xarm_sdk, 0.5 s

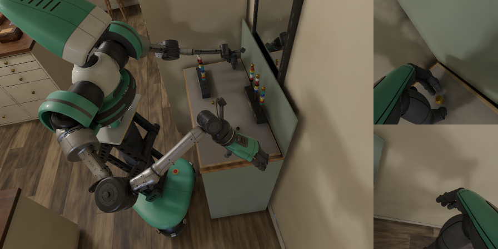R 578 -173 1158, 0 0 -100, 100 0 0, 96, tips 15 -12 123, 21 106 124, 4 106 125, -13 107 122, -28 104 102. L 451 688 834, 18 0 -98, 1 -100 0, 29, tips 15 -25 125, 24 -69 125, 6 -69 125, -10 -40 66, -22 -39 60. Base. Camera 580 -575 1865, -25 57 -78, 96 23 -14
right.set_servo_cartesian([578.2, -172.9, 1158.2, -179.9, 0.0, 90.0])
right.set_gripper_position(850)
right.move_thumb(14.9, -12.0, 123.1)
right.move_index(21.1, 105.6, 124.2)
right.move_middle(3.9, 106.3, 125.3)
right.move_ring(-12.5, 106.7, 121.6)
right.move_little(-28.2, 104.3, 102.2)
left.set_servo_cartesian([450.7, 687.7, 834.3, -180.0, -10.2, 0.5])
left.set_gripper_position(258)
left.move_thumb(14.9, -24.8, 124.6)
left.move_index(23.7, -68.9, 125.2)
left.move_middle(5.8, -68.9, 125.5)
left.move_ring(-9.8, -39.9, 66.1)
left.move_little(-21.6, -39.1, 59.7)
base.move(0.0, 0.0, 0.0)

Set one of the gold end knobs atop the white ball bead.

right.set_servo_cartesian([578.1, -173.0, 1158.3, -179.9, 0.0, 90.0])
left.set_servo_cartesian([450.5, 687.7, 830.7, -180.0, -10.1, 0.5])
left.set_gripper_position(255)
left.move_thumb(15.0, -25.6, 124.7)
left.move_ring(-9.8, -39.9, 66.2)
left.move_little(-21.4, -39.1, 59.7)
